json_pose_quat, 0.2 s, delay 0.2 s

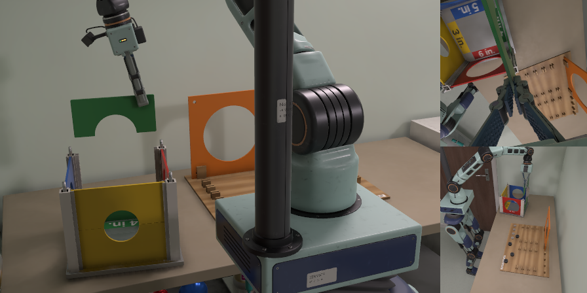R 584 182 338, -3 -22 -97, 99 -17 0, 4. Base. Camera -786 460 696, 89 -31 -33, -34 -94 -2
{"arm": {"position": [0.584, 0.182, 0.338], "rotation": [0.073, 0.759, 0.642, -0.085], "gripper": 0.004}, "base": [0.000, 0.000, 0.000]}

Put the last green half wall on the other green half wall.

{"arm": {"position": [0.584, 0.181, 0.299], "rotation": [0.053, 0.760, 0.644, -0.063], "gripper": 0.000}}
